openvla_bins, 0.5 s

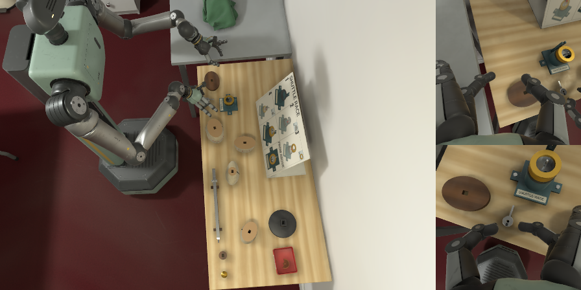R -64 -248 1700, 55 4 83, 44 83 -33, 31, tips 0 -26 129, 23 103 129, 0 23 131, -23 100 132. L 4 -449 1687, 67 43 61, -27 90 -35, 46, tips 0 33 145, 23 -100 132, 0 -31 147, -23 -100 132. Base. Camera 1548, -4 -35 -94

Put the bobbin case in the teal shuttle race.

128 128 129 128 128 128 63 128 128 128 128 128 128 128 128 128 128 128 128 128 128 128 128 128 128 93 128 128 128 128 128 128 128 128 128 128 128 128 128 128 128
